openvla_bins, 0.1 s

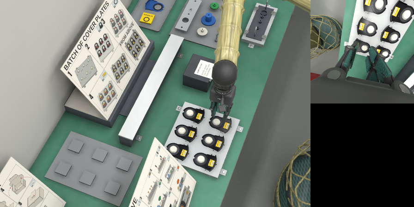R 242 27 1837, 6 55 83, -92 -30 26, 32. Base. Camera 1716, -4 -54 -84

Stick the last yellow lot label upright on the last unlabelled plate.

121 123 118 128 127 129 142 128 128 128
